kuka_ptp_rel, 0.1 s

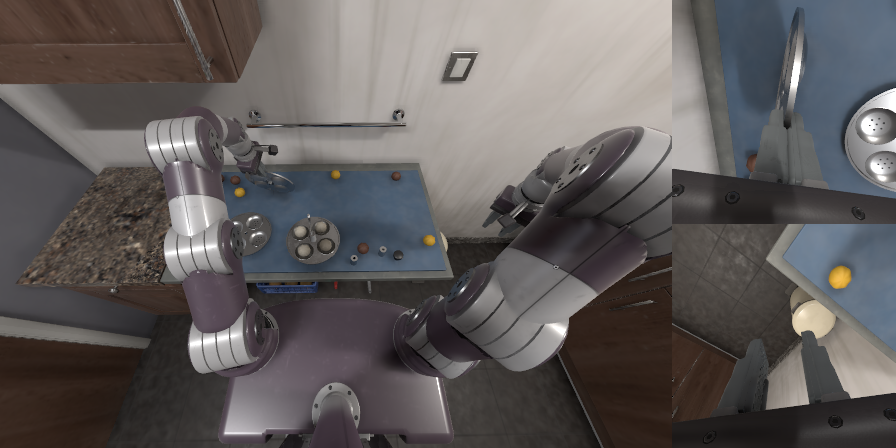R joints 42 3 22 103 0 47 -1, 332 -430 1133, 7 -6 -100, 66 75 0, 33. L joints 11 47 -3 83 12 37 60, 608 270 1060, 30 -7 -95, -94 17 -31, 4. Torso joints 783. Base. Head 0 57. Camera 13 0 1645, 54 0 -84, 0 -100 0

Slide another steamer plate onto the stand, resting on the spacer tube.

L: PTP_REL {A1 -0.22, A2 -0.98, A3 0.05, A4 0.78, A5 -0.54, A6 -0.41, A7 0.23}
L: GRIP(0.0)
